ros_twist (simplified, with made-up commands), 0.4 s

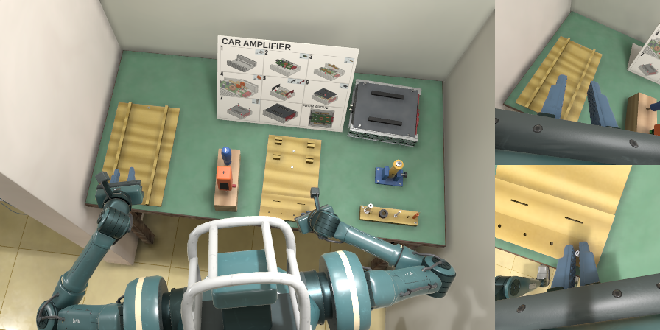R 335 -221 26, 39 11 -91, 27 -96 0, 7. L 453 287 282, 81 -1 -58, -1 -100 0, 30. Base. Camera -43 -7 1539, 35 -3 -93, -13 -99 -2

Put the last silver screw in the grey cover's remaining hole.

right_twist: {linear: {x: 0.008, y: -0.007, z: 0.053}, angular: {x: 0.00, y: 0.00, z: -0.02}}
right_gripper: {position: 0.000}
left_twist: {linear: {x: 0.000, y: 0.000, z: 0.000}, angular: {x: 0.00, y: 0.00, z: 0.00}}
left_gripper: {position: 0.030}
cmd_vel: {linear: {x: 0.000, y: 0.000}, angular: {z: 0.000}}
